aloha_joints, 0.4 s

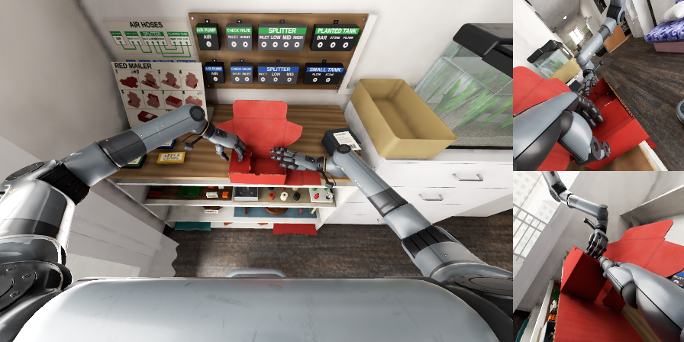R joints 19 40 -25 80 119 -55 -77, 552 -128 808, 9 61 -79, 36 72 59, 27, tips 56 104 74, 33 141 99, 6 153 101, -22 143 98. L joints 49 52 -54 92 106 -59 -57, 561 95 888, -1 -12 -99, 1 99 -12, 36, tips 17 -22 123, 26 -74 125, 6 -75 125, -15 -72 121. Torso joints 679. Base. Head 0 55. Camera 120 0 1423, 57 0 -82, 0 -100 0
[0.862, 0.912, -0.946, 1.612, 1.846, -1.029, -0.987, 0.38, 0.017, -0.022, 0.123, 0.026, -0.074, 0.125, 0.006, -0.075, 0.125, -0.015, -0.072, 0.121, 0.330, 0.696, -0.445, 1.395, 2.082, -0.953, -1.352, 0.28, 0.056, 0.104, 0.074, 0.033, 0.141, 0.099, 0.006, 0.153, 0.101, -0.022, 0.143, 0.098, 0.679, 0.000, 0.000, 0.000, -0.002, 0.961]

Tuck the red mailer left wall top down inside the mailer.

[0.886, 0.885, -1.005, 1.594, 1.804, -1.004, -0.964, 0.38, 0.017, -0.021, 0.124, 0.026, -0.072, 0.125, 0.006, -0.076, 0.126, -0.015, -0.072, 0.121, 0.332, 0.687, -0.453, 1.376, 2.075, -0.956, -1.360, 0.31, 0.064, 0.101, 0.074, 0.033, 0.143, 0.096, 0.006, 0.153, 0.101, -0.022, 0.142, 0.099, 0.678, 0.000, 0.000, 0.000, -0.001, 0.961]
